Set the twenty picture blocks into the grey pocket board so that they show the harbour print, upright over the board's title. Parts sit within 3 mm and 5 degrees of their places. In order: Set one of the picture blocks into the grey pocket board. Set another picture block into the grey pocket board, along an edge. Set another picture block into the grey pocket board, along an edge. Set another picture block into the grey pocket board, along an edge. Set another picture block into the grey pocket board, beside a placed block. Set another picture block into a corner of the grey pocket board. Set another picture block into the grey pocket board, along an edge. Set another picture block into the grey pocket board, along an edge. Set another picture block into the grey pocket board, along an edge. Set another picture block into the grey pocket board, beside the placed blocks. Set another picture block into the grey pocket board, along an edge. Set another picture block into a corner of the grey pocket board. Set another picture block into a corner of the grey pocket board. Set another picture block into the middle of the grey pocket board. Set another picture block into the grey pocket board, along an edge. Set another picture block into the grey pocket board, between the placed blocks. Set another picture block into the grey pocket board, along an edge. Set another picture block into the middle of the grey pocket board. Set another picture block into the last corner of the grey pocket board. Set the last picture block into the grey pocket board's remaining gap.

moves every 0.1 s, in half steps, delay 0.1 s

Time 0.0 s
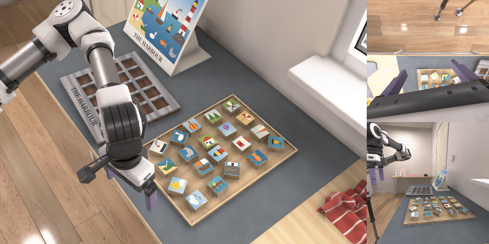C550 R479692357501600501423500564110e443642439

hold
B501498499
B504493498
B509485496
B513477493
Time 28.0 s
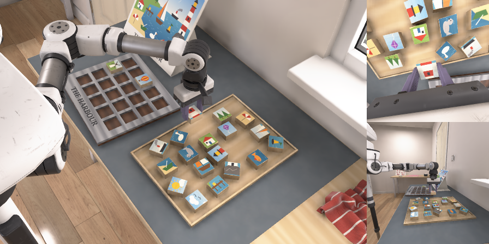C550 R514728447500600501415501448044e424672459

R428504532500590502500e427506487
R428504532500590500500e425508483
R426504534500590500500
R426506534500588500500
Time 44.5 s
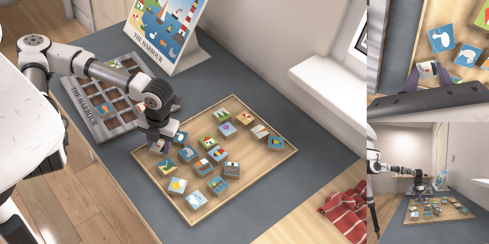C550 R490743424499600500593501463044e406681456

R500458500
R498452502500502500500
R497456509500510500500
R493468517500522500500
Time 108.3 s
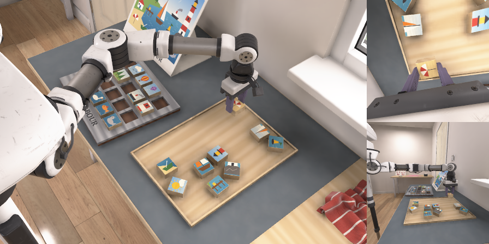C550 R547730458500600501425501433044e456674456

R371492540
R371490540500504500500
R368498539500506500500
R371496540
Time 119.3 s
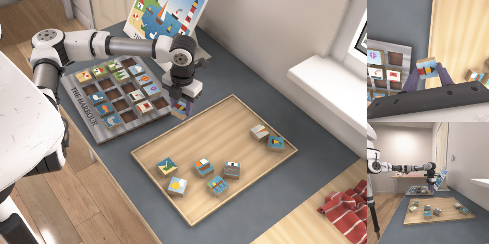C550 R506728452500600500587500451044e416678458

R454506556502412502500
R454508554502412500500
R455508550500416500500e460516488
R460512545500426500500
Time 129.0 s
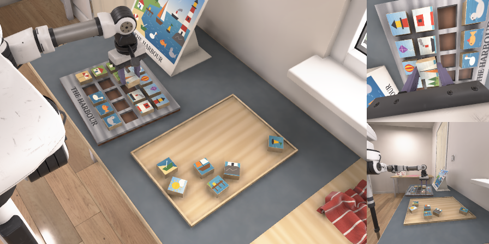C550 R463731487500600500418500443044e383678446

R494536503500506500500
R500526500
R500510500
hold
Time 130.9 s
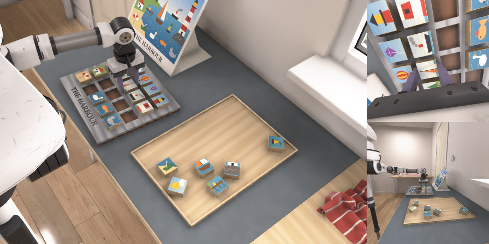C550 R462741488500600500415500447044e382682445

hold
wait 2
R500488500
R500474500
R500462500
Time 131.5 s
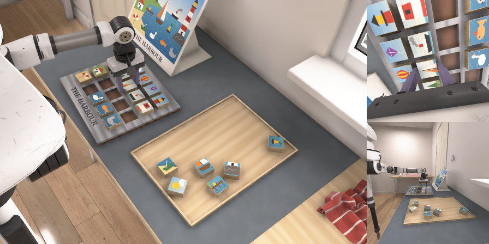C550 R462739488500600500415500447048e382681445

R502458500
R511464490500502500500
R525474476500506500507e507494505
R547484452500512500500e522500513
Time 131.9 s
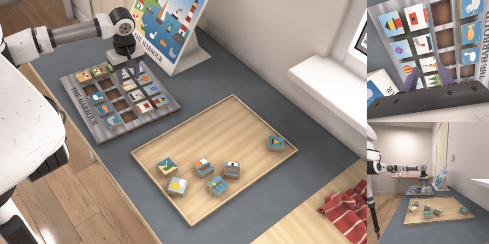C550 R463732486500600501415500448048e382677445

R570488430500516500500
R588492413500522500500
R595494406500524500500
R596496404500524500500
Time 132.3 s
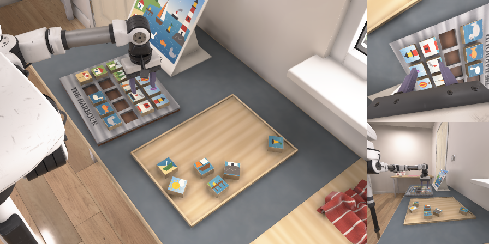C550 R478729472500600501409500459055e389677449

R596496404498522500500
R596498402498522500500e588506531
R596500402500524498500e601506527
R596504404500524498500e609504521
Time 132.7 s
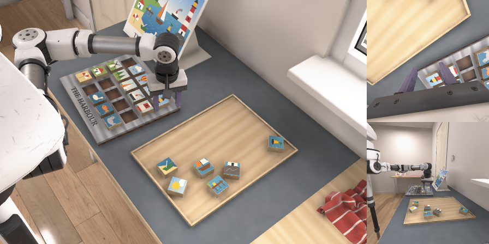C550 R498729451500600501403500475055e406676456

R596504404500524500500e614500517
R596506404498524500500e623506507
R596510402498524500500
R596510404500522500500
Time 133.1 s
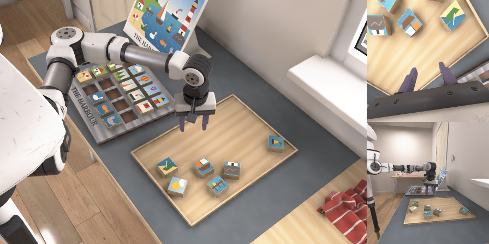C550 R519730431499600500400499492055e430677459

R594514404500522498500
R589514411500522498500
R581516421500520498500
R560520442500514500500
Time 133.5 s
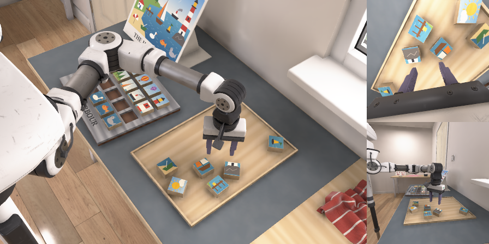C550 R538733412500600501400500508055e456677456

R537522462500510500500
R516516483
hold
hold
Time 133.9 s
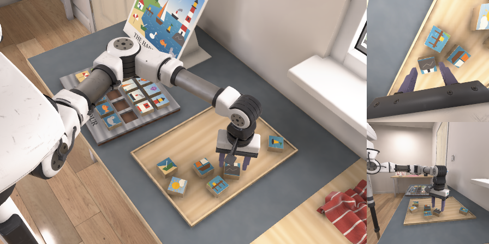C550 R545736405499600501401499514055e467678451

hold
R500508500
R502518500
R502528500
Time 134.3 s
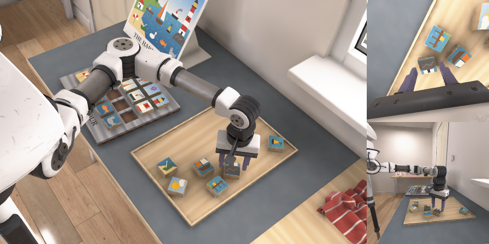C550 R545737405500600501401500514055e467679451

R500530500e500522498
R498522500
hold
hold
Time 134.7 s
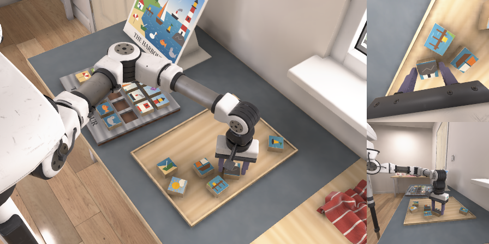C550 R545742405500600501401500514055e467682451

R500498500500500500479
hold
hold
hold
hold
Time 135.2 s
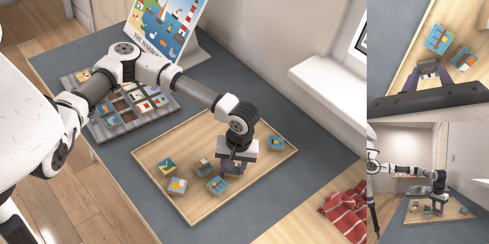C550 R545742405500600501401500514044e467682451

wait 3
R500488500
R500472500
R500456502
R498452502
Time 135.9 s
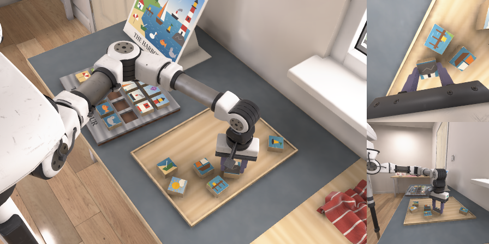C550 R545739405500600501401500514044e467681451

R489458508500504500500
R474470516500508500500
R447480535500516500500
R423486549500524500500
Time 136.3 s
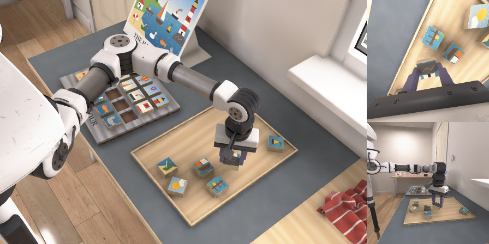C550 R542731407500600501401500517044e464676453

R406488559498530500500e391500529
R398490562498532500500e380506523
R395494565500534502500
R393494567500534502500
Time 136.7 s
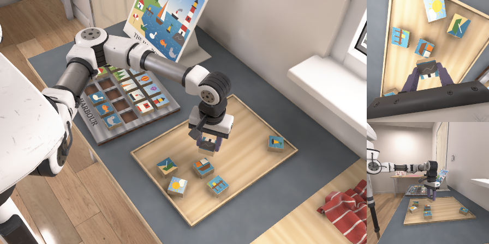C550 R524729418500600500407500536044e443676458

R391498568500534502500
R393498567500532500500
R393502567500532500500e368508474
R393502567500534502500e377510467
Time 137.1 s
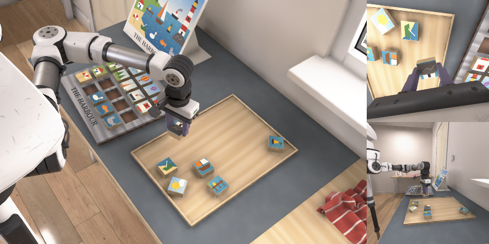C550 R502728432500600500418500557044e415676458

R393506567500534502500
R395508565500534502500
R402508562500532500500
R412512556500528500500
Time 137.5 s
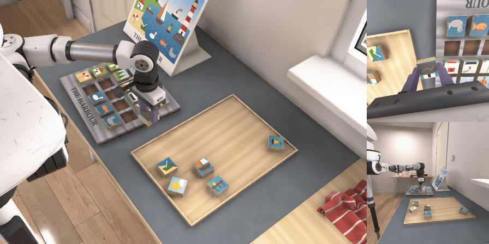C550 R479729446499600500434500575044e389677449

R436516542502520502500
R459522525502512502500
R481532511500506502500
R494536503
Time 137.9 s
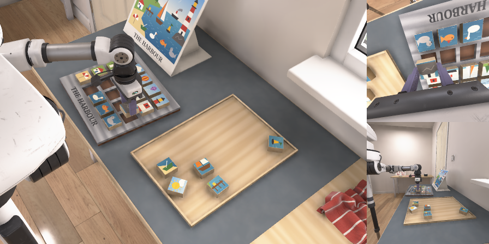C550 R465732455499600500446499584044e376678441

R502526500
R502510500
hold
hold
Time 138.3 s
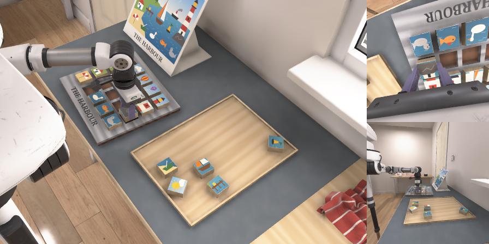C550 R464738455498600500447499585044e376681441

R500500500
R500502500
R500506500
R500510500
R500512500
R500512502
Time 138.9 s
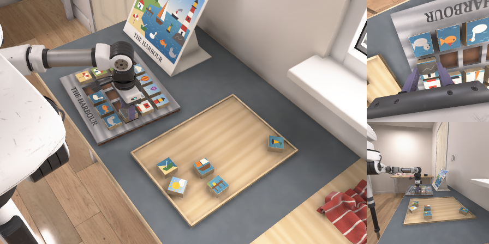C550 R464739455498600500447499585044e376681441

R500512500
R502508500
hold
R500502500
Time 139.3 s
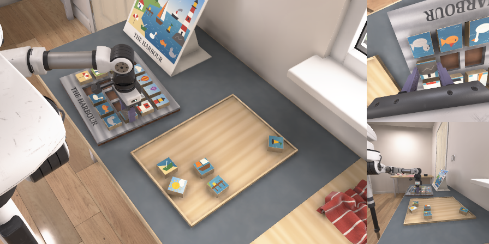C550 R464741456498600500447499585044e376682441

hold
R500502500500500498510
R500502500500500500504
hold
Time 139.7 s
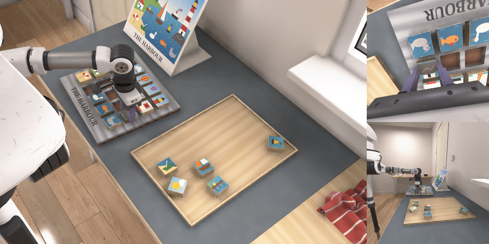C550 R464741456499600500447499585044e376682440

hold
hold
hold
hold
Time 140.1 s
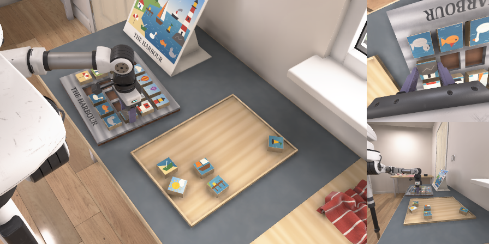C550 R464741456499600500447499585048e376682441

R500488500e498500498
R500474500e496494499
R500462500e498488500
R502458500e501480504
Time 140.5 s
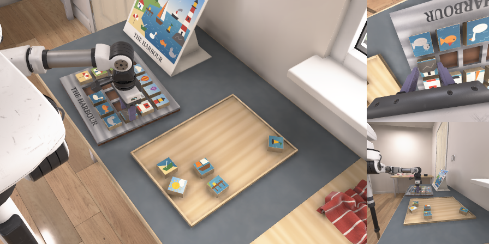C550 R464738456499600501447499585048e376682441

R514464498500498500500
R529474493500494500507
R559482489500488500500
R586488482500482500500
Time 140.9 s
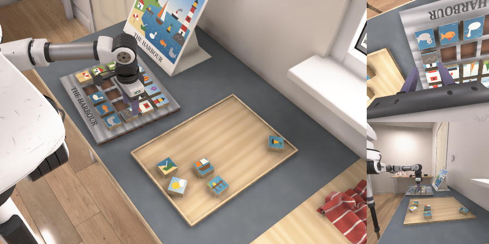C550 R469731455499600501445499583048e378678443

R607492475500478500500
R615494474500474500500
R619494473500474500500
R621496473500474500500e623504535
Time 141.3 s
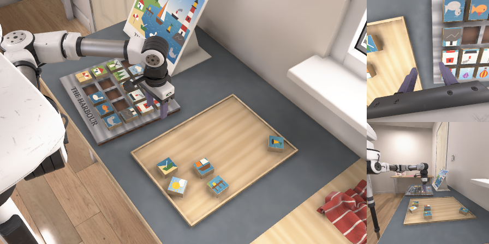C550 R491729450499600501432499573055e398676453

R621498473500474498500
R619500473500474498500
R619502473500474500500
R619504473500474500500
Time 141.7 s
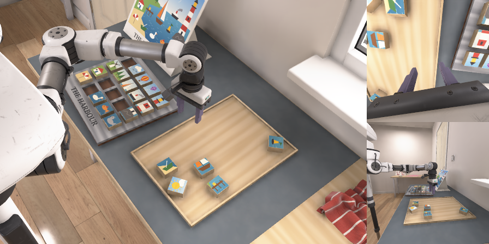C550 R516728444499600500419499559055e425676459

R620506475500476498500
R620506475502476498500
R620508475502474500500
R622510475502474500500
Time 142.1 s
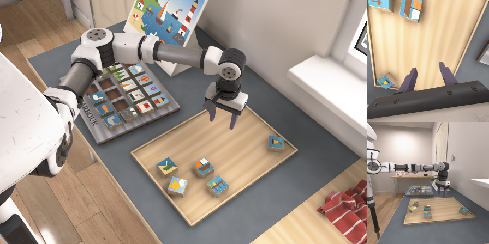C550 R541729438499600500410499543055e450676457

R622512477502474498500
R620514477502476498500
R612516478502476498500
R600518480502478498500
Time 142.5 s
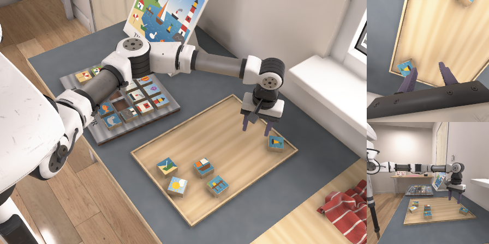C550 R567731433499600500403499526055e475675448

R573520487502484498500
R545522493502492498500
R520516501500496498500
R506508501500498500500
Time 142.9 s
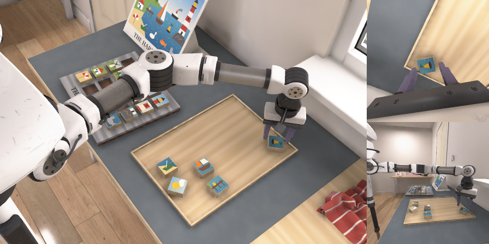C550 R580735430500600500401500516055e490677437

hold
hold
R501508504
R501518504
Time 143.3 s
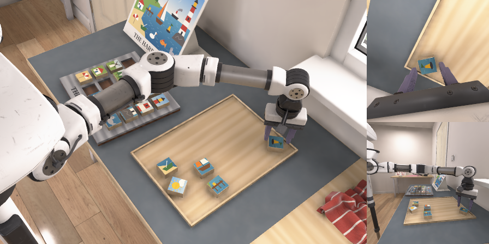C550 R581736430500600500401500515055e490677436

R500528502500502500500
R500530500
R500520500
R500508500
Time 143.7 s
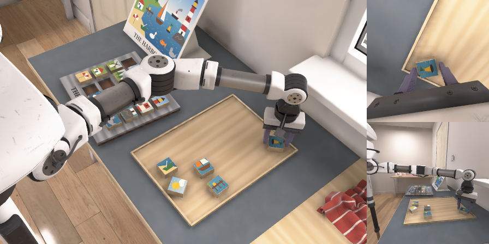C550 R581741430500600500401500516055e491679436

hold
R500500500500500500479
hold
hold
hold
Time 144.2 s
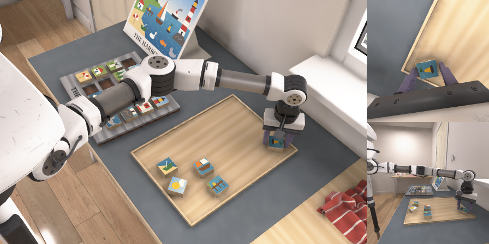C550 R581742430500600500401500516055e491680436

hold
hold
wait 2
R500486500
R500472500
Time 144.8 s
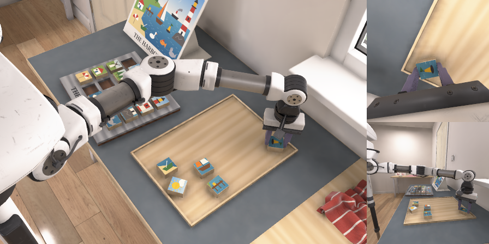C550 R581742430500600500401500516044e491680436

R500456500
R498452500
R486460504500498500500e486490512
R467472511500494500500e466494528
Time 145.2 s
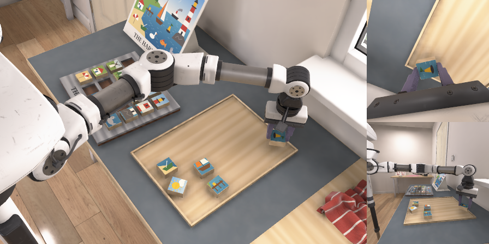C550 R580733430500600500401500516044e490676437

R436484520500488500500e438498546
R407486529498484500500
R386488534498482500500
R374494538498480500500
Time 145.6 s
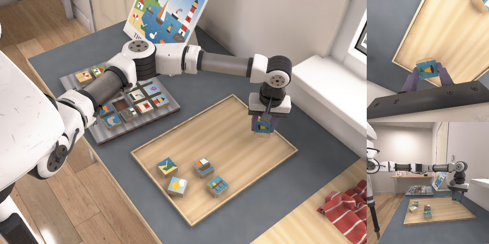C550 R565729435501600500400500507044e478675445

R372494538498478502500
R370494539498478502500
R370496539498480502500
R368498539498480500500
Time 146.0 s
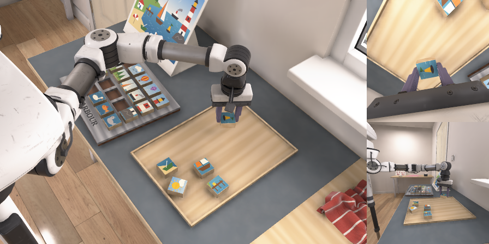C550 R539728443500600500400500492044e453676456

R370498539498478500500e370510510
R370500539500478502500e368510500
R370502539500478502500e371508490
R371502540498478502500e367502480
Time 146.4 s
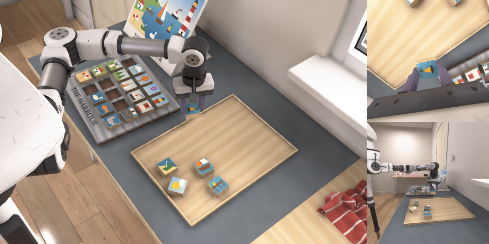C550 R512728451500600501403500477044e425677459

R371504540498478500500e372506469
R371506540498480502500e374506461
R371506540500480502500e381510452
R373508540500480502500e388508445
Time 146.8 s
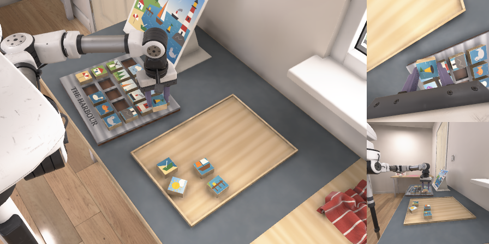C550 R485729459500600500407500463044e398678453

R380508537500480500500
R393512531500482500500
R423514524500486500500
R452518516500492502500
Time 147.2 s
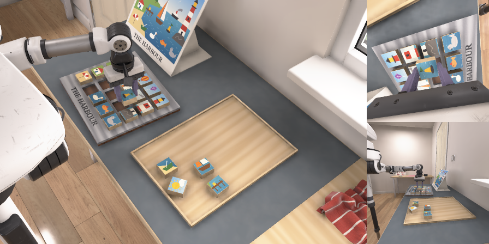C550 R461731467500600500413500450044e377680441

R477530508
R492536501
R500526500
hold
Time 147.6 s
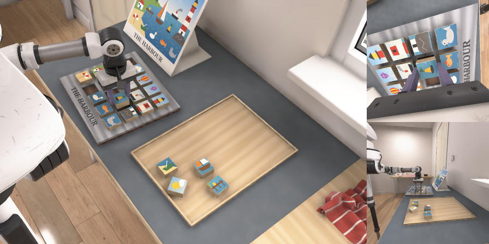C550 R457737468499600500414499448044e372682437

hold
hold
R500500500
R502504500500498500500
R502506500
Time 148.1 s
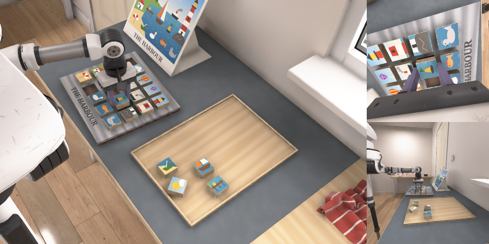C550 R457738468499600500414499448044e372683437

R502510500500498500500
R500512500
R500512500
R500512500
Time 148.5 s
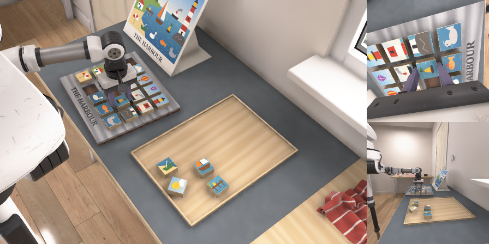C550 R457740468499600500415499447044e372683437

R500508500
R500504500
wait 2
R500502500500500498510
R500502500500500498504
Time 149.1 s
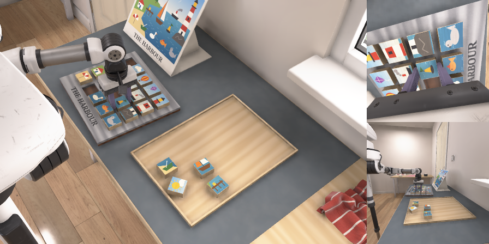C550 R457741468499600500415499447044e372684437

hold
hold
R500500500500500500500
hold
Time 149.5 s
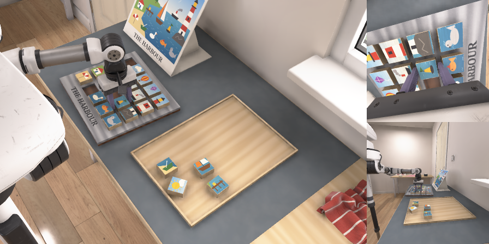C550 R457741468500600500415500447048e372684437

hold
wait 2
R500486502
R500472502
R500462500
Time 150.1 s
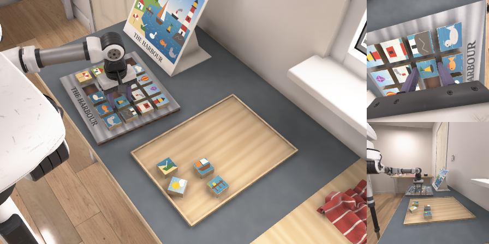C550 R457739468500600500415500447048e372684437

R502458498500498500500
R508462489500490500500e505490505
R518472471498478500503
R536482444498456500500
